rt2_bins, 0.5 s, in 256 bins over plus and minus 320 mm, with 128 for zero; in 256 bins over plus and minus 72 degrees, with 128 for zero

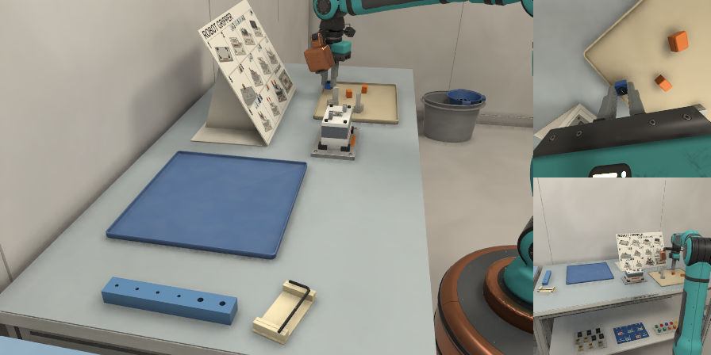R 720 -157 35, 0 0 -100, -99 15 0, 19. Camera 254 1189 495, 39 -78 -48, -90 -44 -2

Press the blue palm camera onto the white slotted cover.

0 113 162 162 128 128 139 255
